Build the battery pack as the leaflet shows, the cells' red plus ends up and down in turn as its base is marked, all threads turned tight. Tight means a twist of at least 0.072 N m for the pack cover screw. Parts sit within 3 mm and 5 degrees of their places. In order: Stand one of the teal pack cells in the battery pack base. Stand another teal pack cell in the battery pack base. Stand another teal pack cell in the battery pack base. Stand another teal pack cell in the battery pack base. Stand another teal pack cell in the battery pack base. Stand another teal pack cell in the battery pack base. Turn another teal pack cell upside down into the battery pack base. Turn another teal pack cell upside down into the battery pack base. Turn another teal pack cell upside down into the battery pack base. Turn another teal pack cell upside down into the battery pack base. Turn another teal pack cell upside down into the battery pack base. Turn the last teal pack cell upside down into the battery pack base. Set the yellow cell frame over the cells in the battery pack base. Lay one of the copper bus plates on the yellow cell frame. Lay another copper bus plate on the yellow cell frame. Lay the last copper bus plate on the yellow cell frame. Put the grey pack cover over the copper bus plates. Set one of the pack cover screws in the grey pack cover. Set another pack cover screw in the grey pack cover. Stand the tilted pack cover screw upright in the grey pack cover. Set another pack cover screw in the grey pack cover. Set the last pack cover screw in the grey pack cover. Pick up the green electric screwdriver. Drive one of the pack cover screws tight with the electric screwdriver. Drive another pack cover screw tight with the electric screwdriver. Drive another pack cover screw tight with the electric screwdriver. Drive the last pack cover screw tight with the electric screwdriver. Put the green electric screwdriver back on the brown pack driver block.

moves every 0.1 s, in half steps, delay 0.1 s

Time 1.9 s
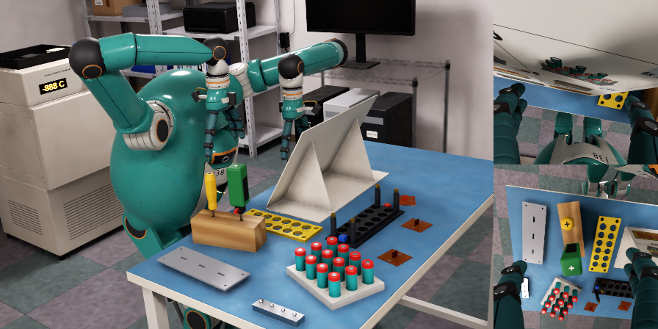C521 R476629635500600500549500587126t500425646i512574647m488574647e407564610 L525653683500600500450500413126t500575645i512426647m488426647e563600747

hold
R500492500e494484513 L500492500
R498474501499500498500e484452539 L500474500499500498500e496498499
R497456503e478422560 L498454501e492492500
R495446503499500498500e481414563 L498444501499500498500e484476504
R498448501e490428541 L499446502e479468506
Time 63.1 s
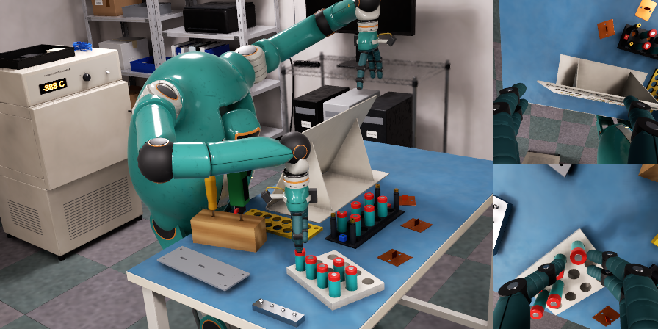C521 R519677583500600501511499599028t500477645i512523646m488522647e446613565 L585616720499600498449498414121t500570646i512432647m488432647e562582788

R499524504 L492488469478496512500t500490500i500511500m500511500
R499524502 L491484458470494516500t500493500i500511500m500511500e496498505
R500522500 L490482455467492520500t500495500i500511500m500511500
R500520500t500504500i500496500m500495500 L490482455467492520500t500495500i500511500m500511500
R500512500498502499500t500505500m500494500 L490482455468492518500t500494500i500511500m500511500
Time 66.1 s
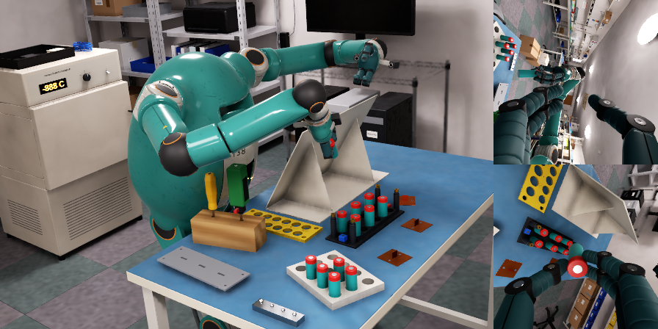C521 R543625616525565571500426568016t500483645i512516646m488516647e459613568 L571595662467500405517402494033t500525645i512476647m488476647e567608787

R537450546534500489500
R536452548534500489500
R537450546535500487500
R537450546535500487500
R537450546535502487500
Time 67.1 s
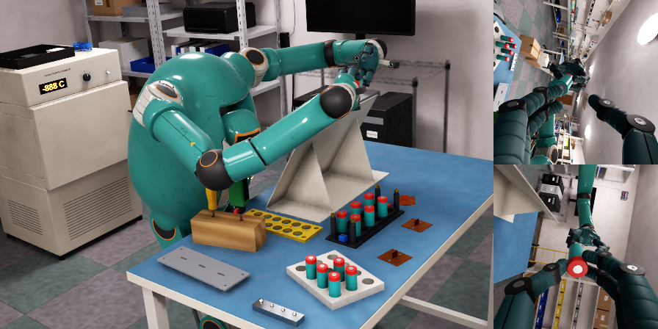C521 R562598640532507594482403514016t500483645i512516646m488516647e475626577 L571595662467500405517402494033t500525645i512476647m488476647e567608787

R509486513512502495500
hold
hold
R500500500
L501500498498500499500t500499500i500501500m500501500
L498504491496500501500t500496499i500504499m500504499
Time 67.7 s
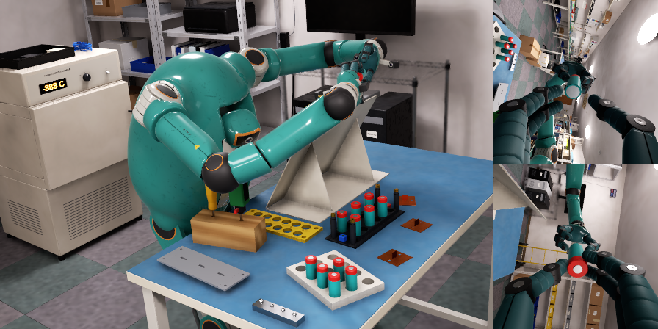C521 R564595642533500594479402507016t500483645i512516646m488516647e478628580 L571595662467500406517402494033t500525645i512476647m488476647e567608787

L495506482495500503500t500499500i500501500m500501500
L492504477t500497499i500503499m500503499
Rt500516493i500488495m500485495 L492502477t500500501i500500501m500500501
L494500479498500499500i500500501m500500501
L494500484i500499500m500499500
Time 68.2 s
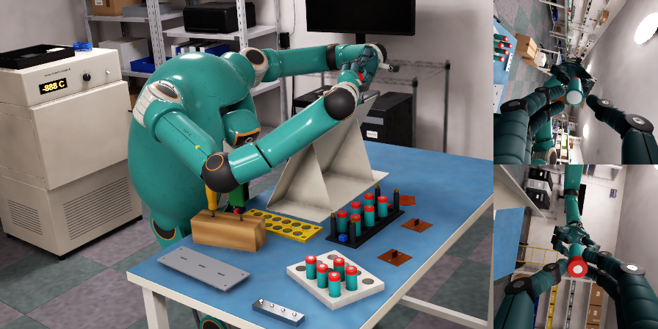C521 R564595642533500594479402507016t500483645i512516646m488516647e478628580 L570595658467497406518402497027t500523645i512478646m488478646e569611784

L496500491t500501500
hold
hold
L500500500t500495500i500504500m500504500
hold
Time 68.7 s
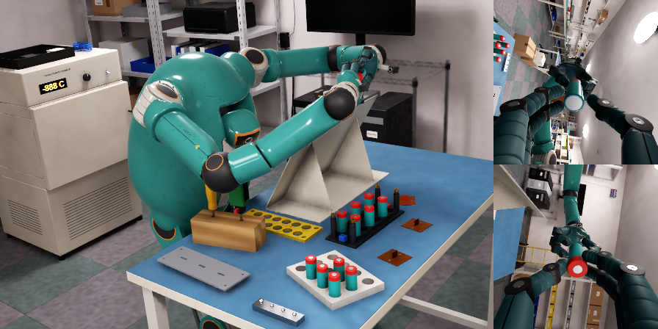C521 R564595642533500594479402507016t500483645i512516646m488516647e478628580 L569595656467497406518402497029t500524646i512477646m488477646e569611782

Lt500494500i500505500m500505500
Lt500494500i500505500m500505500
Lt500499500i500505500m500500501
Lt500496498i500502499m500502499
Lt500490496i500506498m500508497
Lt500484493i500510496m500512495
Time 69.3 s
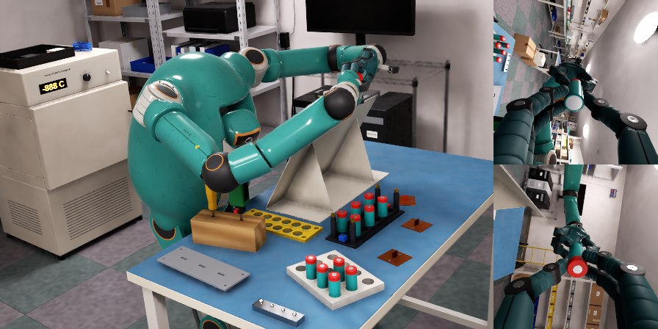C521 R564595642533500594479402507016t500483645i512516646m488516647e478628580 L569595656467497406518402497019t500518646i512483647m488481647e569611782

Rt500512495i500491496m500489496 Lt500487495i500508497m500510497
Rt500504499i500497499m500496499 Li500509497m500510497
Rt500499500i500501500m500501500
Rt500498500i500502500m500502500 Lt500487495m500511497
Rt500497500i500503500m500503500 Li500510497
Rt500496500i500504500m500504500 Lm500511496
Ri500504500m500505499 Lm500512496
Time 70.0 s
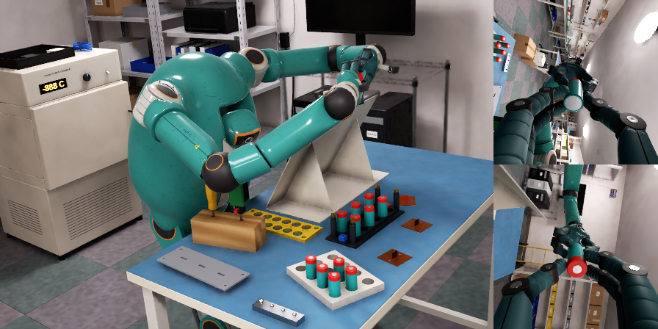C521 R564595642533500594479402507022t500479646i512519646m488519647e478628580 L569595655467497406518402497016t500516645i512483646m488482647e569611782

Rm500503499 Lt500486494i500511496
hold
hold
R499502498 L501500502t500485494m500513495
R493506481498500501500 L505502518502500501500
R488512463493500504500 L512508531506500500500i500512496
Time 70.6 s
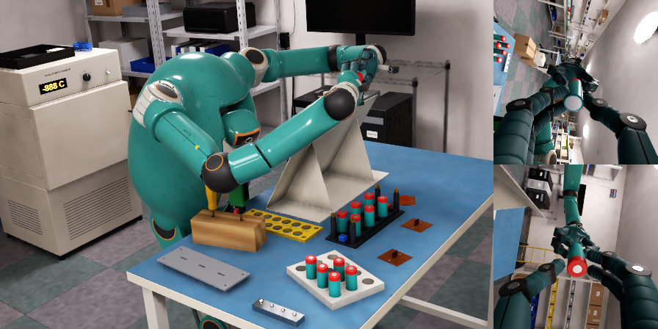C521 R564596642533500594479402507028t500477646i512522646m488523646e478628580 L569596656467497406518402497016t500516645i512483646m488482646e569611782

R483528451481500507500 L514522525517498499500
R482546447470498510500 L516534511528494496500t500484493i500512495m500514495
R481554442466498511500 L514542502535494494500
R481556444465500513500 L514544496537494494500
R481556444465500513500 L512544493537492496500
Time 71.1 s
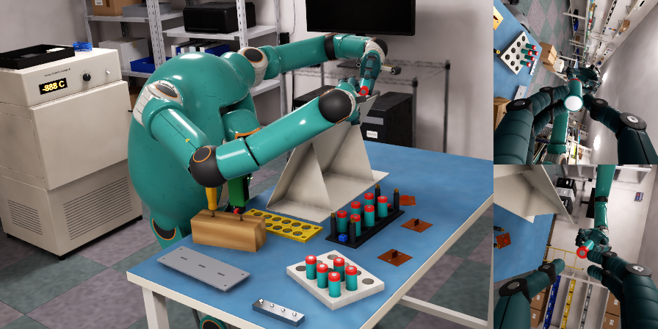C521 R559607628532524592487405529029t500477646i512522646m488523646e472622575 L573604660471519406515404476016t500516645i512484646m488482646e567602786

R481556442463500512500 L512544495537492496500
R481556442463500512500 L512546495537492494500
R481556444465500513500 L512544493537492494500
R481556444465500513500 L513544491537492494500
R483556445465500513500 L513544491537494494500
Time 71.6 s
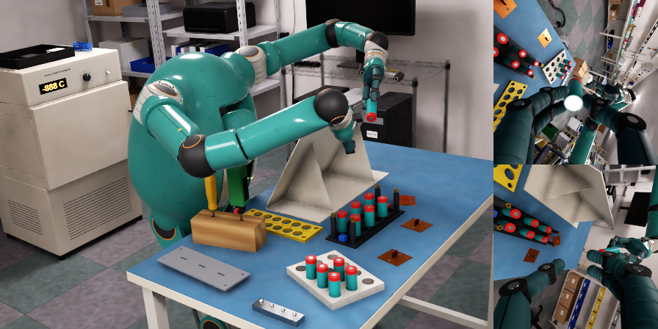C521 R554623612527556578497419559029t500477646i512522646m488523646e467615571 L577618659479551417514417445016t500516645i512484646m488482646e569590780

R483556445465500513500 L510544493537494494500e509466455
R482556447463500512500 L510544493537492494500
R480556446463500512500 L510544493537492494500
R480560446465500513500 L511548491537492494500
R483558445465500513500 L511546491537492494500
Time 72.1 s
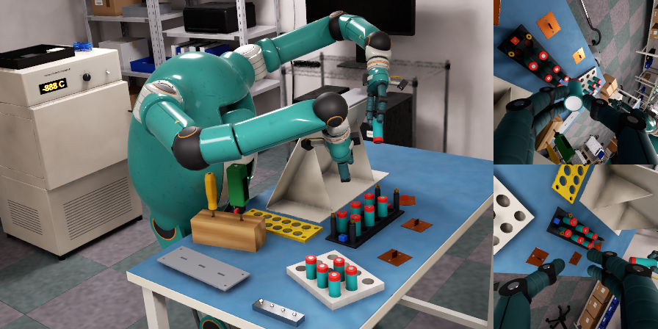C521 R549640596519581555505443582029t500477646i512522646m488523646e465610570 L580631657487578439514440421016t500516645i512484646m488482646e572582767

R483556445465500513500e500500500 L511546491537494494500
R482556447463500512500 L511546491537494494500
R482560447463500512500 L511546491537492494500
R483558445465500513500 L511546491537492494500
R482560447465500513500 L511546491537494496500
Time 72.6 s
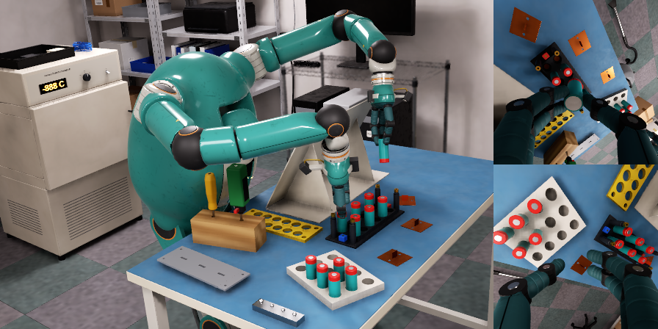C521 R543658579508597522511477597029t500477646i512522646m488523646e465609570 L584646655496596472518473405016t500516645i512484646m488482646e574579744

R483568451466500511500 L511552491537494496500
R484572456470500510500 L511554491535494494500
R489564472481500507500 L509550492526494495500
R496550486491500504500 L506542495516496496500
R497528497 L502526499507498498500e494504477
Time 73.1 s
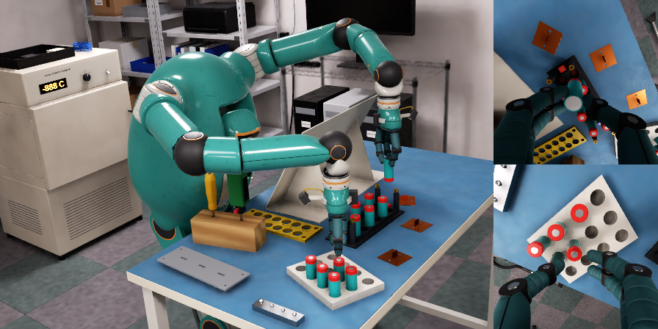C521 R540675568500600501511499599029t500477646i512522646m488523646e465614570 L587659654500600499523499403016t500516645i512484646m488482646e572583726

R498508499 L500508500502500499500e496496491
R500500500
hold
hold
hold
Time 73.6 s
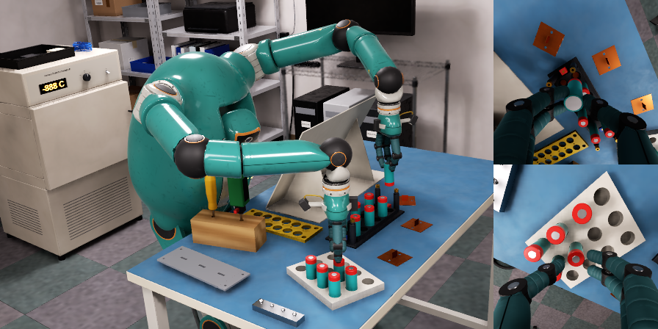C521 R540676568500600500511500599029t500477646i512522646m488523646e465614570 L587660654500600500523500403016t500516645i512484646m488482646e571583725

R501508498 L499518496501500504500
R501518498 L500538494502500507500
R501524498 L500554494
R501522498 L501556496
R500520500 L500556500
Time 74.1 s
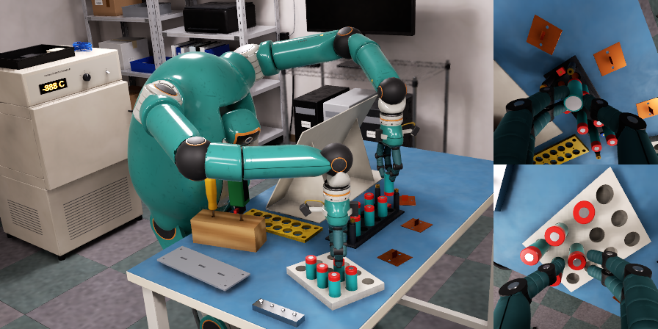C521 R540680568500600500511500599029t500477646i512522646m488523646e465616571 L587671652497600501523501403016t500516645i512484646m488482646e572590721

R499518502 L500552500
R499512502 L502536501
R500504500 L500520500
L498512499
L500512500
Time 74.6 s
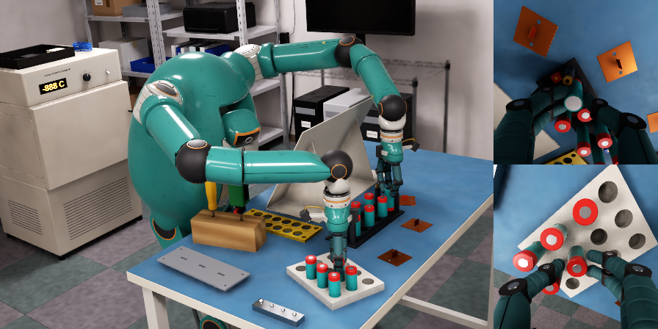C521 R540683568500600500511500599029t500477646i512522646m488523646e465617571 L587680652497600501523501403016t500516645i512484646m488482646e572595720

L500508500
hold
hold
hold
L501498502
L501492502
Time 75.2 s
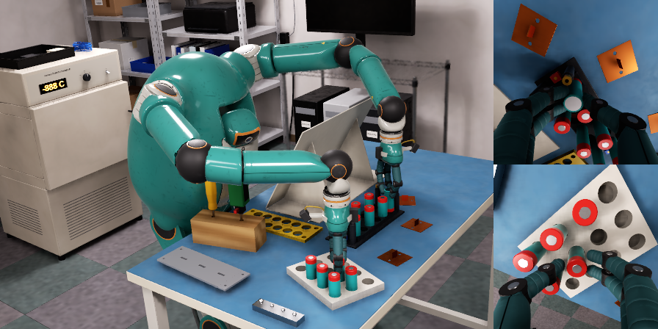C521 R540683568500600500511500599029t500477646i512522646m488523646e466618571 L586680652497600501523501403016t500516645i512483646m488482646e572595720

L500492500
hold
hold
Lt500485494m500515494
hold
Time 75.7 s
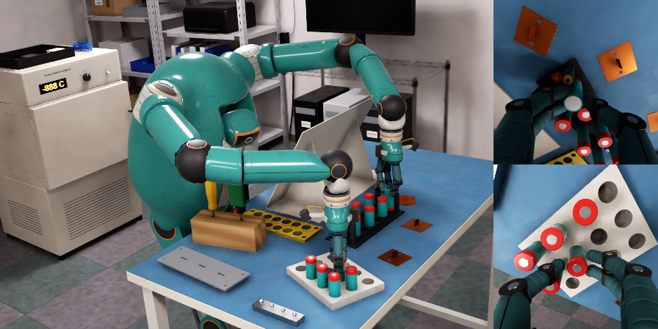C521 R540683568500600500511500599029t500477646i512522646m488523646e465617571 L587679653497600501523501403016t500516645i512483646m488482646e572594720

L500504500
L500506500
L500508500
L500508500
hold
